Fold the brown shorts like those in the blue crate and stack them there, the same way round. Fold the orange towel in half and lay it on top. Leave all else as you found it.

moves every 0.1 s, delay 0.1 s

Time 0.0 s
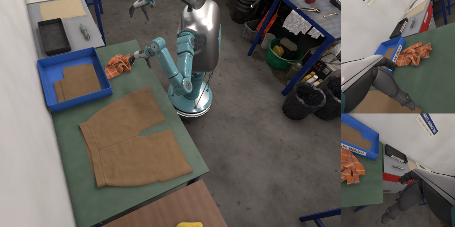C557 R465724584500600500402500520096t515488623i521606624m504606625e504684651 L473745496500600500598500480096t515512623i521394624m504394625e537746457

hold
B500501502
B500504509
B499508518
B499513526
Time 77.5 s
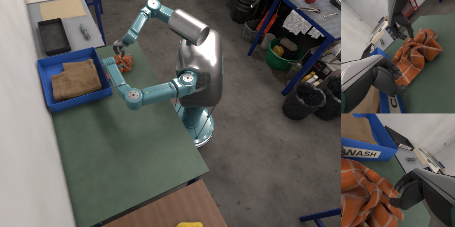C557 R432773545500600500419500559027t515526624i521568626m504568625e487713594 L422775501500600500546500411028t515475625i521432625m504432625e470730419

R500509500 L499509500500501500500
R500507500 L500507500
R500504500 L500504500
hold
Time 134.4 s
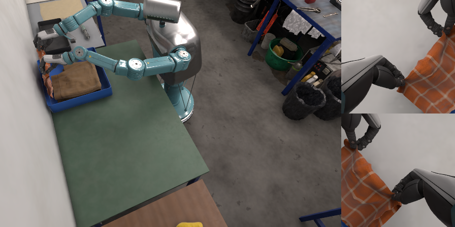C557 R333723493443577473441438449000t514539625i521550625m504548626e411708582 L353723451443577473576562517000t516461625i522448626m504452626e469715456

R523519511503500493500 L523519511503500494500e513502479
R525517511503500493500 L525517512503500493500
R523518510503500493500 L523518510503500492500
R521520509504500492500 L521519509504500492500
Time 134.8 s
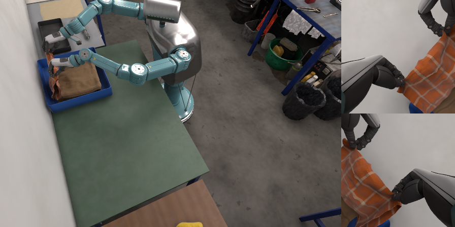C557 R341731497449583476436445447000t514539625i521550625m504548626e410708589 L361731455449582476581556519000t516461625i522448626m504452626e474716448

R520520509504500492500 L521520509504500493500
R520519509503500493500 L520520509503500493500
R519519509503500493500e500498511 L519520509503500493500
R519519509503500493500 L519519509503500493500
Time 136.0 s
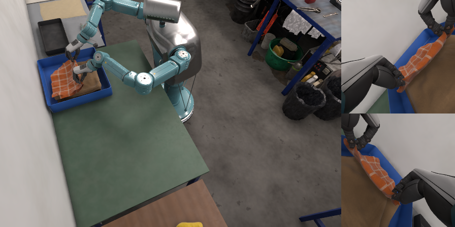C557 R366755509475596488424473441000t514539625i521550625m504548626e408710602 L386755467475596488593527525000t516461625i522448626m504452626e482721438

R515514506503500494500e500500503 L515514507502500494500
R514514506502500495500e500500503 L514514506502500495500
R513512506502500496500e500501504 L513513506502500496500
R513511506502500496500e500502504 L513511506502500497500
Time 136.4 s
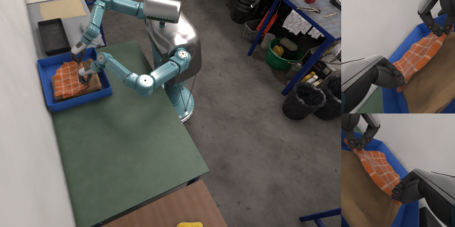C557 R372762512483598492422481440000t514539625i521550625m504549626e408711603 L392762470483598492595519526000t516461626i521448626m504452626e483724437

R512510506e500502505 L512510505501500497500
R511510505501500498500 L511509505501500497500
R509509505501500498500 L510509504
R506505503 L506505503
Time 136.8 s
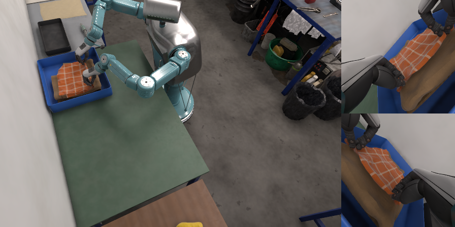C557 R377766514486599494421485440000t514539625i521550625m504549626e408712605 L397766472487599494595515526000t516461626i521448626m504452626e485725435

hold
hold
L500500500
hold
hold
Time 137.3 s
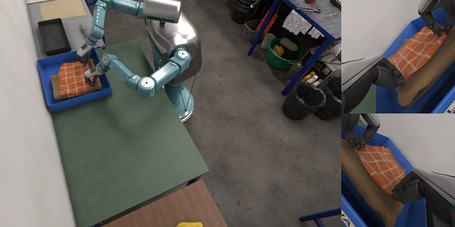C557 R379767515488599494421487440000t514539625i521550625m504549626e408712606 L399767473487599494596514526000t516461626i521448626m504452626e485726435

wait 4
R501500500
Rt504524489i498487494m501495496 L501500500500500499500t502474488i498514493m500505496
R502500500t501495500i500514502m500520502 L501500501t500504499i500487501m499480501
R502500500500500499500t501466501i501537502m500542501 L501499501t500532500i500464501m500458500
R501499501t502459500i502542500m500545499 Lt500543500i501459500m500455499
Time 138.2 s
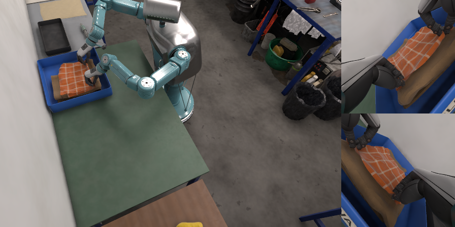C557 R379767515488599494421487440000t513539624i519553626m504552626e408712606 L399767473488599494596513526000t515460625i520446626m503448626e485725435

Rt501462499i501533498m501531498 L501499500t500539499i500468499m501469498
R501499501t500482498i500516497 L502499501501500499500t500520498i500485498m501487498
Rm500503499
R501498500501500499500 L501498500500500499500
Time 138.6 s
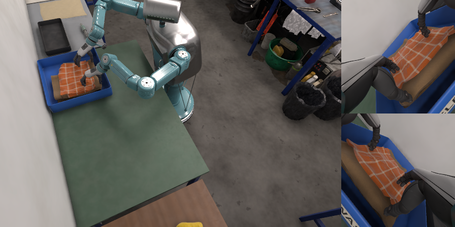C557 R380767515488599494421487440081t515499624i521594626m504596626e408712606 L400767474489599495596512526081t515501625i521406626m504405625e485725435

R501496501501500498500 L501496500500500499500
R501491501501500498500 L501491500501500498500e499491501
R500487501501500498500 L501487500501500498500t500499500
R500483500501500498500 L501484500501500498500
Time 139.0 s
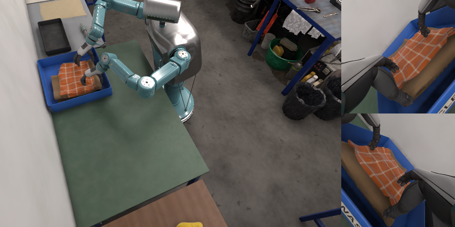C557 R380765516490599496421490440084t515497624i521596625m504596625e408711606 L400765474490599495596510526084t515503624i521404626m504404625e485724435

R501481500501500497500 L501482500501500497500
R501481501 L501480500501500497500
R501480502501500498500e503489500 L502480499501500498500
R500479503501500498500e504487502 L502479499501500499500
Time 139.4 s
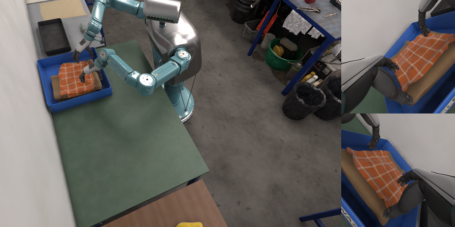C557 R381758516494600497421493440084t515497624i521596625m504596625e409708606 L401758474494600497596507526083t515502624i521404626m504404625e485719436

R500477503501500498500 L503477498501500498500
R501476504501500498500 L503476498
R501474505501500498500 L504474498501500498500
R501471505 L504472497501500498500
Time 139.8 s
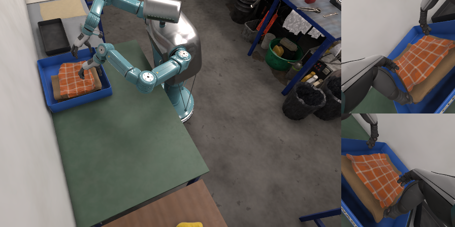C557 R381748518497600498420496440084t515497624i521596625m504596625e411703606 L402748473496600498596504526083t515502624i521404626m504404625e485715436

R501470506501500498500 L505470497
R501469507 L505469497500500498500e502482504
R501470506501500498500 L505469497501500498500e501482505
R500480504 L503480498e501489503
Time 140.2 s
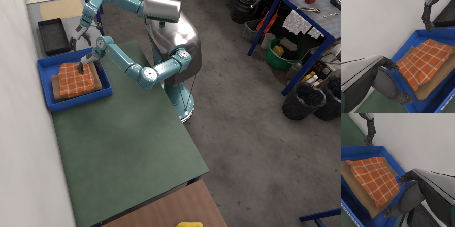C557 R382736520499600499420499439084t515497624i521596625m504596625e412699607 L404736472499600499597501526083t515502624i521404626m504404625e486709437

R500493501 Le502496500
L500500500
hold
hold
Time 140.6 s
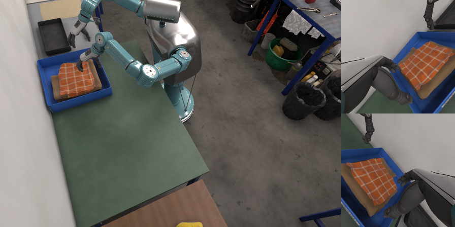C557 R382731521500600500420500440084t515497624i521596625m504596625e413697607 L405731471500600500596500526083t515502624i521404626m504404625e486705438

hold
R498504498t500507500i500493500m500494500 L497505500500501500500t500494500i500505500m500506500
R497508496500499500500t500512500i500488500m500488500 L494508500t500488500i500510500m500511500
R496511494t500513500i500487500m500488500 L492511500500501500500t500488500i500511500m500512500
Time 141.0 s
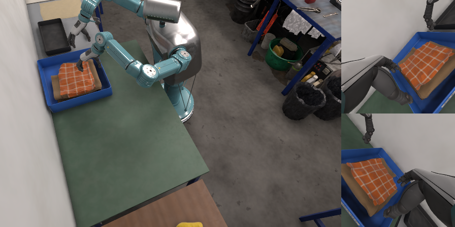C557 R382731521500600500420500440082t515499624i521595625m504595625e413697607 L405731472500600500597500526081t515501624i521405626m504405625e486706438

R495512494500499500500t500512500i500487500m500488500e498504496 L491512500500502500500t500488500i500511500m500512500
R495513494500498500500t500512500i500487500m500488500e498504496 L491513500500502500500t500489500i500511500m500512500
R495514493t500511500i500488500m500488500e498504495 L491513501500502500500t500490500i500511500m500512500
R495515492500498500500t500510500i500488500m500488500 L491515501500502500500t500491500i500512500m500512500
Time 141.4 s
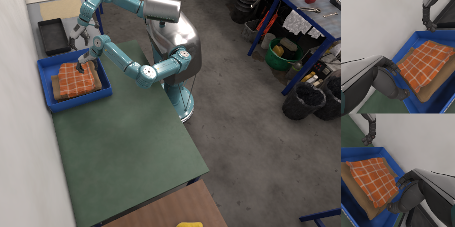C557 R380736518500600500422500438050t515514624i521578625m504580625e412699605 L401736471500600500597500523052t515486624i521419626m504420625e484708439

R495515492500498500500t500509500i500488500m500488500 L490515501500502500500t500491500i500513500m500512500
R496516493500498500500t500509500i500489500m500488500 L491516501500503500500t500491500i500513500m500512500
R496517493500498500500t500510500i500489500m500488500 L491517501500503500500t500490500i500514500m500512500
R496518493500498500500t500510500i500495500m500495500 L491518501500502501500t500489500i500507500m500505500
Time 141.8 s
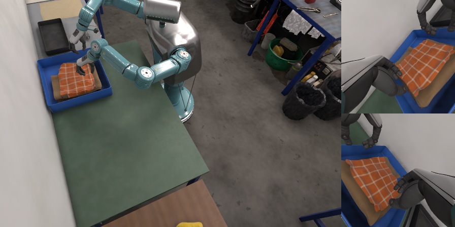C557 R378742515500600500423500436024t515525624i521564625m504565625e411702602 L397742472500600500598500520026t515476625i521434626m504435625e482712440

R496518493499498500500i500497500m500498500 L492519501500502500500t500490500i500506499m500505500
R496518494499498500500t501507498i500494498m500497499 L493518502500503500500t500494498i500507498m500503499
R496518495500498501500t500501500i500498500m500498500 L493518502t500499500i500502500m500502500
R497519495t500502499i500498499 L493518501500502501500t500497499i500501499
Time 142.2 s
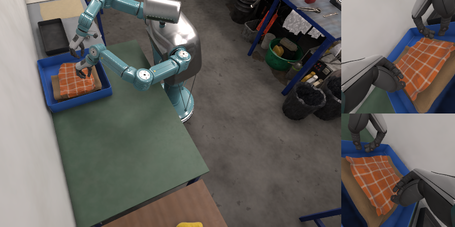C557 R376750512501600500425500433008t515535624i521557625m504559625e409706600 L394750472500600500599500516006t516464624i521444625m504442625e480717441

R498519494500498500500t501510497i499495498m500498499 L493519501t501490497i499505498m500503499
R498519494t500500501i500501500m501500500 L494519501500501500500t499500500i500499500m500501500e498506502
R498518496500499500500t500505499i500497499m500498499 L495519502t500497499i500502500m500502499
R498517497500499500500t501509497i500494498m500496499 L496517501500501500500t499503502i501496502m500499501
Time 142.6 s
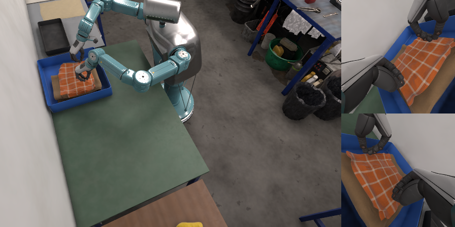C557 R375758510500600500427500432000t516541623i521553624m504556625e408710598 L391758473500600500599500514000t516459623i521447624m504445625e479720441

R498517497500499500500t500499500i500502501m500500501 L497516501t500499500i500501500m500501500
R499515498t500503499i499500500m500499500e499504498 L498515500500501500500t500502501i500497500m500499500
R500512499t499495502i500504501m500503501 L499513501m500499500
R500510500 L500511500
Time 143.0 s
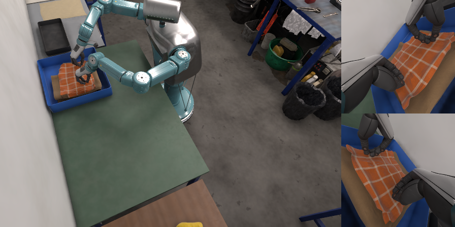C557 R374765509500600500428500431000t516541623i521554624m504555625e408713597 L390765473500600500599500513001t515461624i521446625m504445625e478724442

R500510500i501502501 L500509500i500499501
R500509500 L500508500
R500508500500499500500 L501507500
R500506500 L501507500
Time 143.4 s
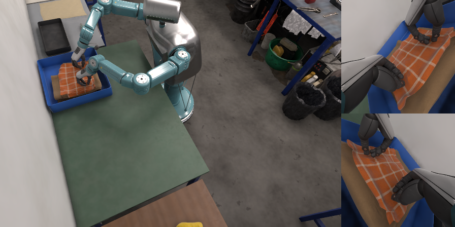C557 R374769509500600500428500431004t515538624i521556625m504557625e407715597 L390769473500600500599500513004t515462624i521443626m504444625e478726442

R501505501 L500505500
L500503500
R500501500
hold
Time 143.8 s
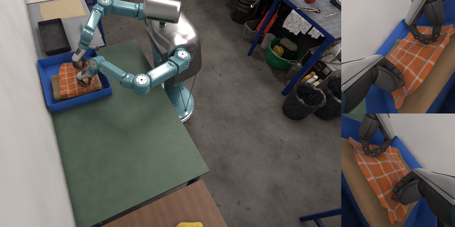C557 R375771509500600500429500430004t515537624i521556625m504557625e407716597 L390771473500600500599500513004t515462624i521444626m504444625e478727441

hold
R502500501 L501500501
R503500502 L503500502
R504500502 L505500502
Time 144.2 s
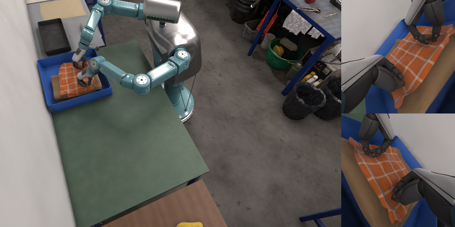C557 R375771509500600500429500430004t515537624i521556625m504557625e407716597 L390771474500600500599500513004t515462624i521443626m504444625e479727441

R506500502 L506500502
R507500503 L506500502
R506500503 L506500503
R506500503 L506500503
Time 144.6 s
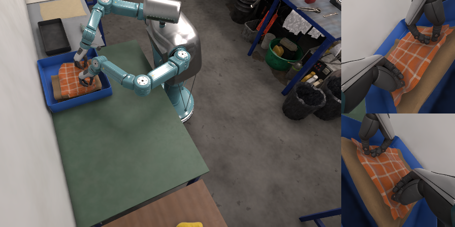C557 R377771510500600500429500430004t515537624i521556625m504557625e407715599 L392771475500600500599500513004t515462624i521443626m504444625e480727440

R506500503 L506500503
R505500502 L505500503
R504500502 L504500502
hold
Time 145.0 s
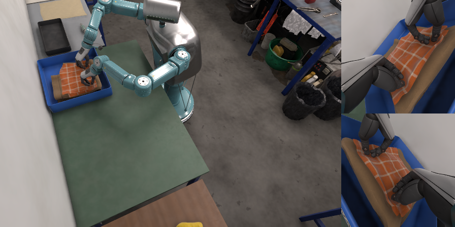C557 R380771511500600500429500430004t515537624i521556625m504557625e407715600 L395771476500600500599500513004t515462624i521443626m504444625e481727439

L501500500
hold
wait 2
R502500500 L502500501
R503500501 L504500501
